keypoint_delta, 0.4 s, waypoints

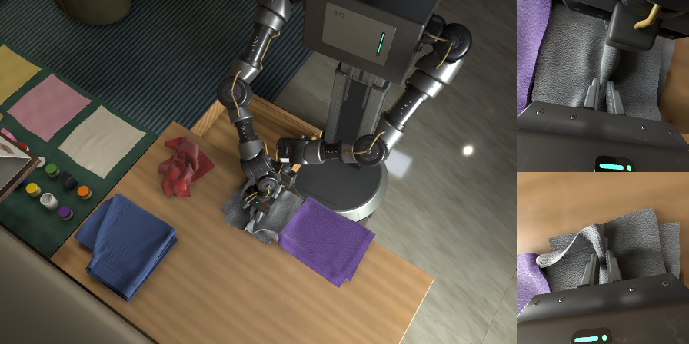R -57 1661 664, -21 93 -32, -84 0 55, 13. L 8 1661 757, -29 84 -45, -84 0 55, 14. Base. Camera 2482, -2 89 46, 100 3 0

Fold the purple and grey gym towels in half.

R505503496495500503506500496 L507504494507500497493500506 B500500500
